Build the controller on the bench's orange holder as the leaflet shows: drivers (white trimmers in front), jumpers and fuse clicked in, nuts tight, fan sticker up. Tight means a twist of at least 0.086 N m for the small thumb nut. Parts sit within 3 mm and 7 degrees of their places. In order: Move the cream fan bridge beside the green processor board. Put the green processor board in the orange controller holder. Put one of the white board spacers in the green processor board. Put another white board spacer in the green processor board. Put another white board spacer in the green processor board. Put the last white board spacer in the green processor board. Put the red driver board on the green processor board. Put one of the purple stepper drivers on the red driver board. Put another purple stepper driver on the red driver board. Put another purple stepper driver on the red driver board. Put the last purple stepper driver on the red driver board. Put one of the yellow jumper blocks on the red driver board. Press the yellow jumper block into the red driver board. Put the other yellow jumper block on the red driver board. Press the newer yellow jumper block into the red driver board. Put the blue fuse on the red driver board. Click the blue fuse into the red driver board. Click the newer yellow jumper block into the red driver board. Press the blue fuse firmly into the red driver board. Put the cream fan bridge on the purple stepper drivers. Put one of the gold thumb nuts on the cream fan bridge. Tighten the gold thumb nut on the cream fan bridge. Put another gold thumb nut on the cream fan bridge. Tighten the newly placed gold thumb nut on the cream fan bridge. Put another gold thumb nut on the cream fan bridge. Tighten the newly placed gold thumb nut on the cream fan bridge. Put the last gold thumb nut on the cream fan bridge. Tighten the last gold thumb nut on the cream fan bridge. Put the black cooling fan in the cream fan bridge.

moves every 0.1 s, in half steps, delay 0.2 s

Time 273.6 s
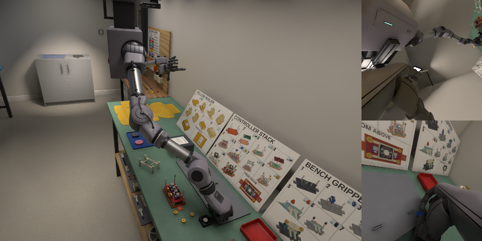C526 R553679398502600499589498454004t516532608i522558609m505544570r489540561l473538556e466600449 L507579614587482454549539578096t515512623i526395624m505394625r484394622l460398603e405600690

R515488536500460500500
R518498544502452500500m500500505
R520502544502452500500
R516510534500460500500
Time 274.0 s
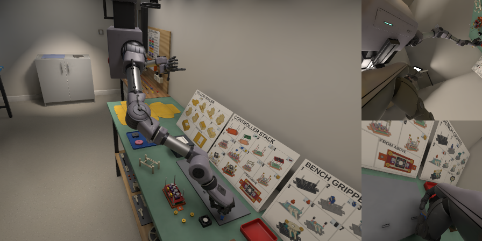C526 R555675403502600499597497476005t516532608i522560610m505544573r489540565l473538559e464595445 L507579614587482454549539578096t515512623i526395624m505394625r484394622l460398603e405600690

R511520527502472500500
R504522516502484500500
R501518506
hold
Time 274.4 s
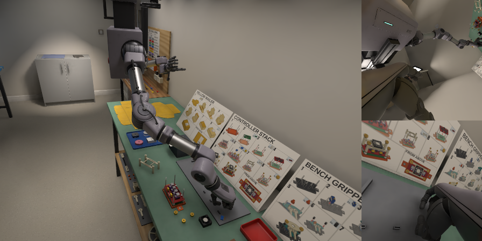C526 R558678410503600501600497501005t516532608i522561610m505544574r489540566l473538560e470596446 L507579613587482454549539578096t515512623i526395624m505394625r484394622l460398603e405600690

hold
hold
R500492498500506502500t500499500i500501500
R500486496502514502500t500495500i501505500
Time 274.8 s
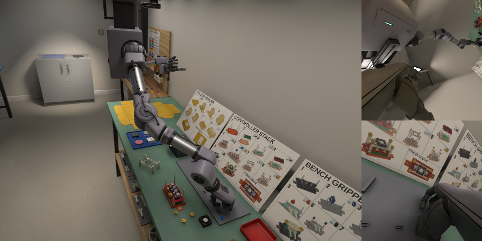C526 R558679411503600501600497503005t516532608i522561610m505544574r489540566l473538560e472597448 L507579613587482454549539578096t515512623i526395624m505394625r484394622l460398603e405600690

R497488494504528500500t500493500i501506500
R495494493506542499500t500495500
R495500491508552499500
R495502489510560499500t500499500
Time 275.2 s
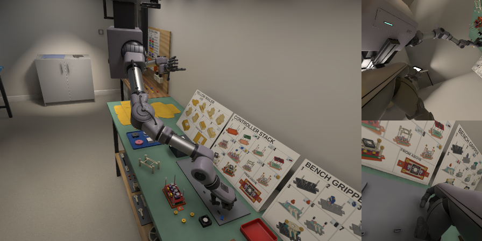C526 R558677410502600502599498487012t516527608i523566610m505544574r489540566l473538560e468596447 L507579613587482454549539578096t515512623i526395624m505394625r484394622l460398603e405600690

R495500489510564497500
R493500489509566495500
R495500489509564493500
R493502489507564493500
